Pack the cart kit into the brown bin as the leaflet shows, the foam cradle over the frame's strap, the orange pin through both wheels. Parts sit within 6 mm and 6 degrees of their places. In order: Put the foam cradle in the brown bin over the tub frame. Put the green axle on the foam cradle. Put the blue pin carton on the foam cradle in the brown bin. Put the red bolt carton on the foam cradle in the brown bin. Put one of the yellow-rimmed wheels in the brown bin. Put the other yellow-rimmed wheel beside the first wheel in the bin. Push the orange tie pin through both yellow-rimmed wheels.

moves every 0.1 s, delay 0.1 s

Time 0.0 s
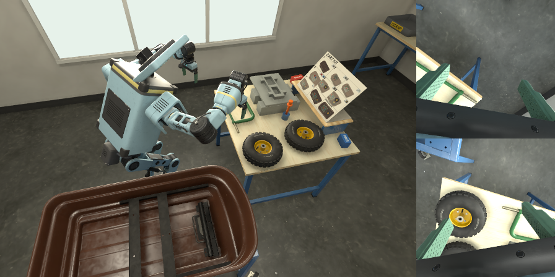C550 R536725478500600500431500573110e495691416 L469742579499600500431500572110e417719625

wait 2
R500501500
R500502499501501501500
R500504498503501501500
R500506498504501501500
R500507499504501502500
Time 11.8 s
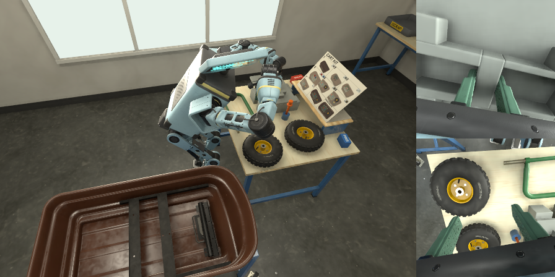C550 R576727498500600500461500592080e560692425 L625782610500600500478500598029e567727660

L499452500e502479498
L499447500e502479497
L500447499e502478496
L499450500e503480494
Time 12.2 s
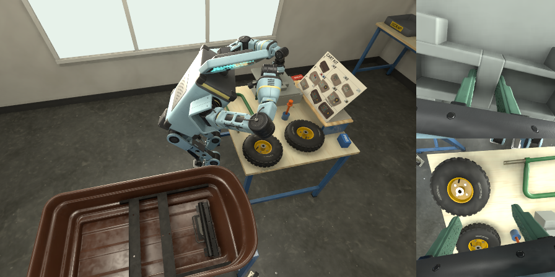C550 R576727498500600500461500592080e560693425 L625762610499600500478500598029e568718659

L500449499e502476493
L500451492e503470489
L499454484500501499500e505466484
L499463471500503499500e508470479
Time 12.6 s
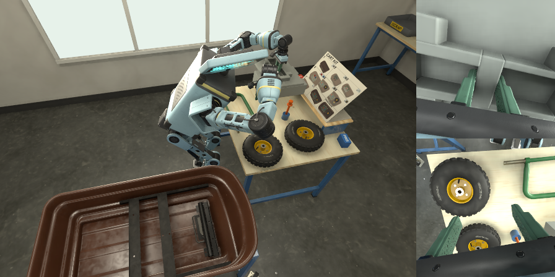C550 R576727498500600500461500592080e560693425 L625740608500600500478500598029e569706654

L499475460500505500500e512478474
L500487452500506500500e516486470
L499494449500506500500e517491468
L499499449500505500500e516495468
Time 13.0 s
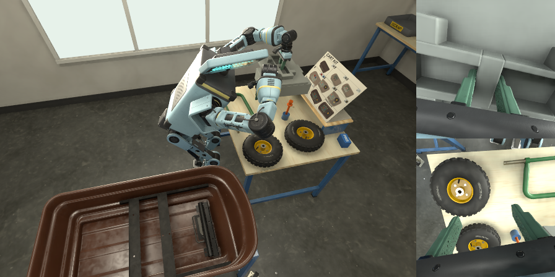C550 R576727498500600500461500592080e560693425 L625731590500600501485499599029e576699641

L499499450500505499500e515494466
L499499453499505499500e513494467
L499498458499505500500e510495469
L500499469
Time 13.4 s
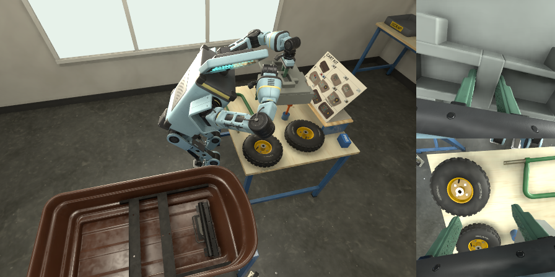C550 R576727498500600500461500592080e560693425 L625731569500600501493499600029e581696627

L500499480500502500500
L499499490
L499499497
L500499500499500500500
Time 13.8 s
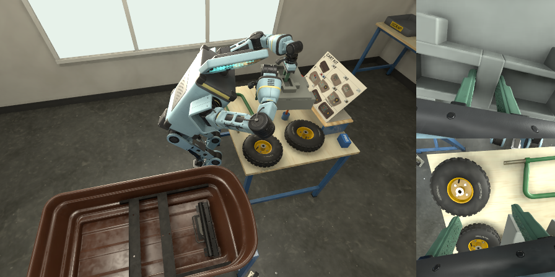C550 R576727498500600500461500592080e560693425 L625731561500600501495499600029e583696622

hold
hold
B498497493
B494492481
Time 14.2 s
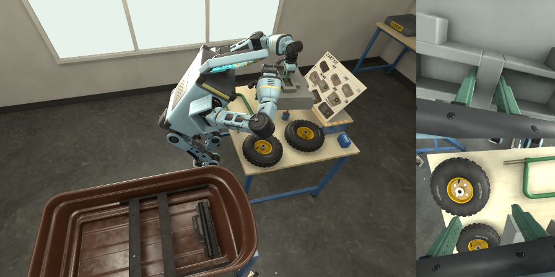C550 R576727498500600500461500592080e559693424 L625731561500600500495500600029e583696621

B490486466
B487480453
B483475443
B481472435
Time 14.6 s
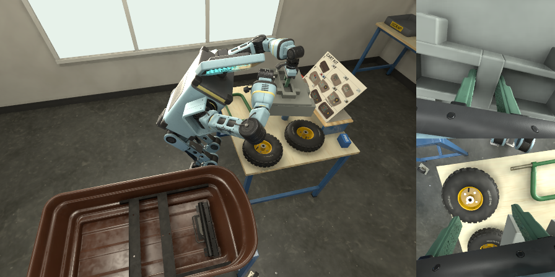C550 R566727482500600500472500596080e537693408 L621731539500600500507500600029e587696600

B479471430
B478470427
B478470427
B479471429
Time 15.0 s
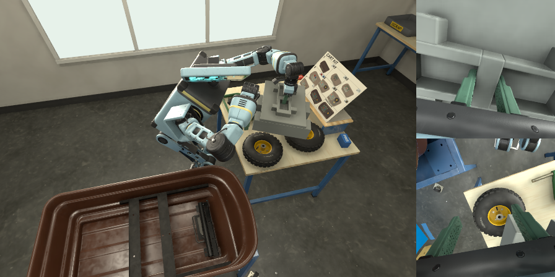C550 R541727454500600500493500600080e497693387 L608731498500600500528500596029e587696565

B481473435
B483476442
B486480453
L501500501499500500500 B490485465
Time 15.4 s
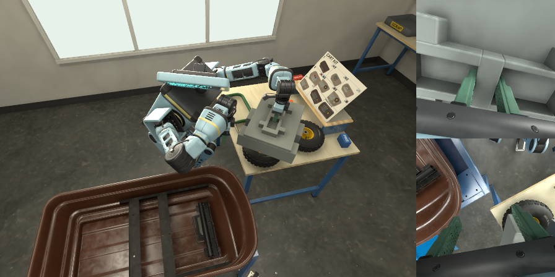C550 R518727435501600500510500599080e469693379 L591731468500600501544499590029e584696541

L501500501 B495491479
B498497490
B500497493
B501494485
